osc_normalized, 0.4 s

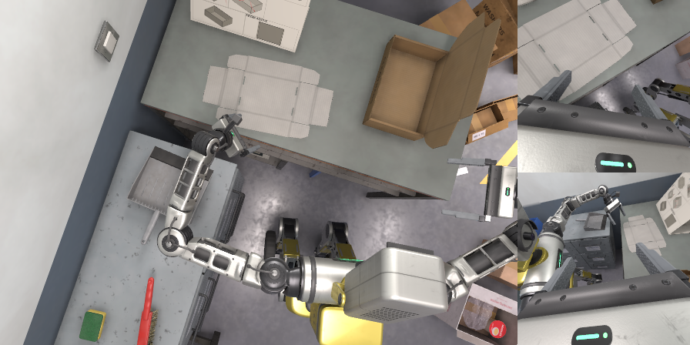R 331 -163 468, 6 88 -47, 100 -6 1, 110. L 478 337 158, 36 -50 -79, -82 -58 0, 110. Base. Camera 266 291 1256, 7 0 -100, 9 -100 1

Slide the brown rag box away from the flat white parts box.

[0.000, 0.000, 0.000, 0.000, 0.000, 0.000, -1.00, 0.000, 0.000, 0.000, 0.000, 0.000, 0.000, -1.00, 0.368, -0.004, -0.044]
